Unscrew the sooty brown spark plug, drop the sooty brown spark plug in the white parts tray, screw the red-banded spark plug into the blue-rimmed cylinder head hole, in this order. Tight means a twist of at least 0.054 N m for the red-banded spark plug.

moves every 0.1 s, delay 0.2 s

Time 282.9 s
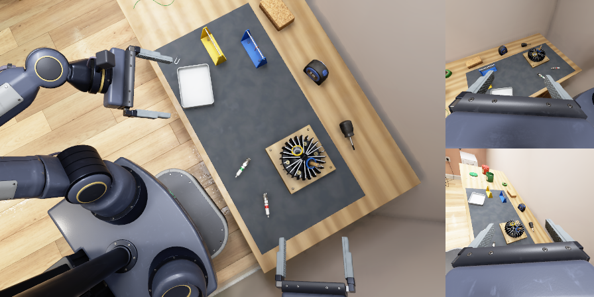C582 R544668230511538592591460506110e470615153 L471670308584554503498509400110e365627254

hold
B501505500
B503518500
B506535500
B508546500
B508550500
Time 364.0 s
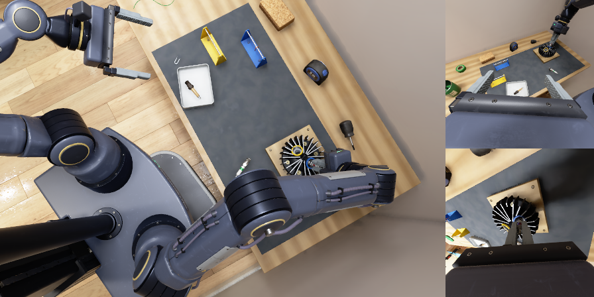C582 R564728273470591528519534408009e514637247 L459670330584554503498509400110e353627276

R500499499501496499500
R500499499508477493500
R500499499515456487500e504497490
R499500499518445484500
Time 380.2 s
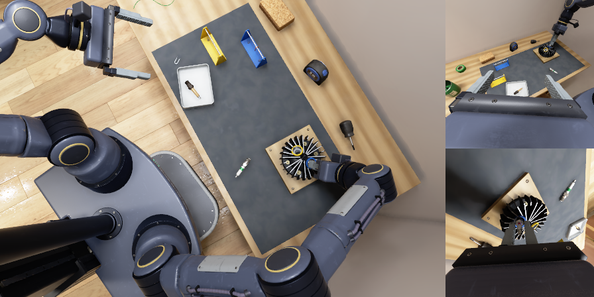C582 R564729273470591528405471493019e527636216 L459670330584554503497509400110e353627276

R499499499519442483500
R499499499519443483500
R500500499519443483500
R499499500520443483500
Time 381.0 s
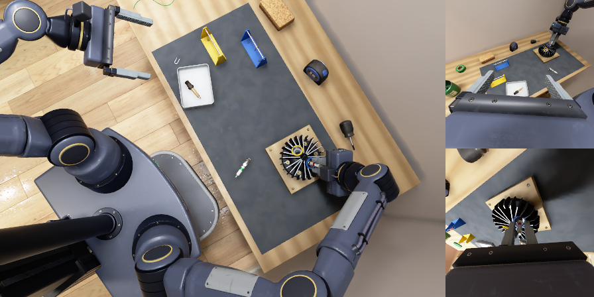C582 R564729273470591527515532407019e534643205 L459670330584554503497509400110e353627276

hold
hold
hold
hold
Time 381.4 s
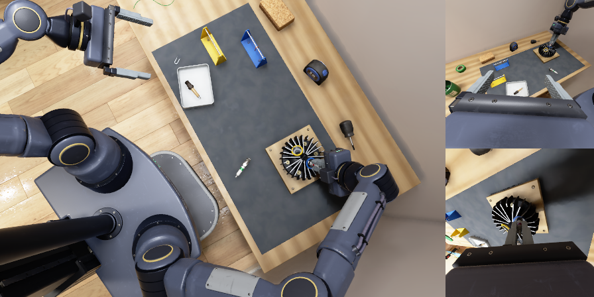C582 R564729273470591527520534408009e534643204 L459670330584554503498509400110e353627276

R499499499493523507500
R499499499485546514500
R499499499481556517500
R499499500480558518500
R499499500480558517500
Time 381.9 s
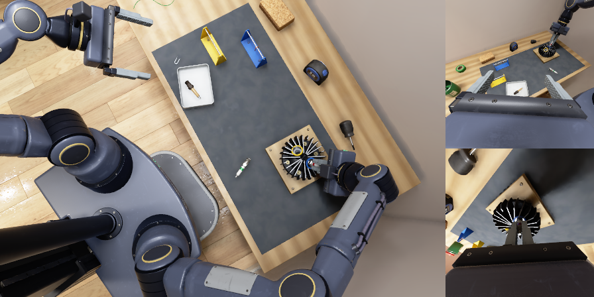C582 R564729273470591528478522405009e533642206 L459670330584554503498509400110e353627276

R499499500480558517500e491491517
R499499500480559518500
R499499500481557517500
R499499500480558517500
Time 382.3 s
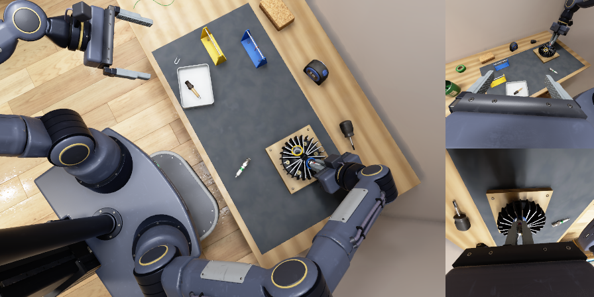C582 R564729273470591528414486451009e530638211 L459670330584554503498509400110e353627276

R499499500480558518500
R499499500480557518500
R500499500480557518500
R500499500481557518500
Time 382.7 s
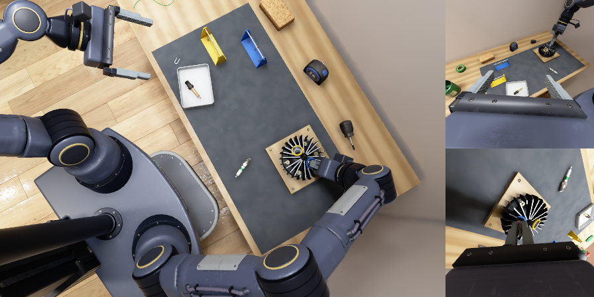C582 R564729273470591528415461535009e527636217 L459670330584554503498509400110e353627276

R500499500481558518500
R500499500481557517500
R500499500481557517500e492499520
R500499499481557517500
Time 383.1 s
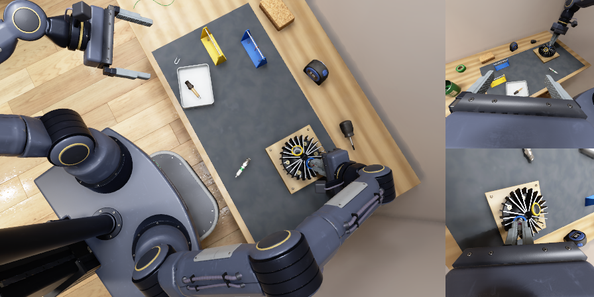C582 R564729273470591528481466592009e524634223 L459670330584554503498509400110e353627276

R500499499481557518500
R500500499481557518500
R500500499480558517500
R500500499480559518500
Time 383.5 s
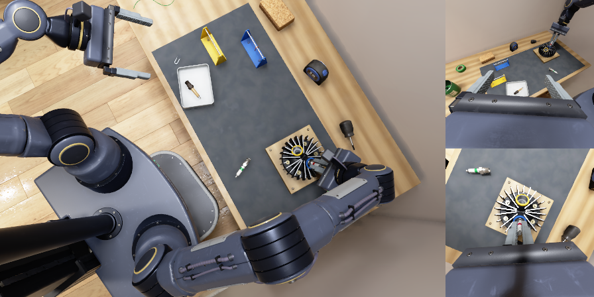C582 R564729273470591528560495580009e521634230 L459670330584554503498509400110e353627276

R500500499481557517500
R500499499480557517500
R500499499480558517500
R499499499480558518500e492505521
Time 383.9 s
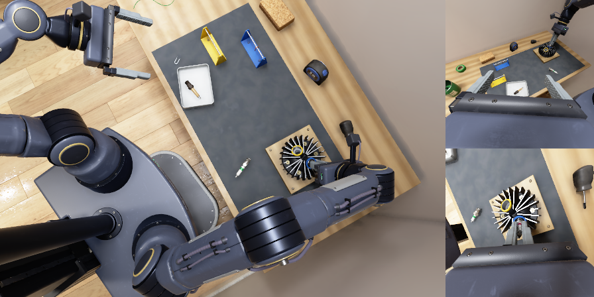C582 R564729273470591528595529508009e518634237 L459670330584554503498509400110e353627276

R499499499480558518500
R499499499480557517500
R499499499482553516515
R499499499488534511510
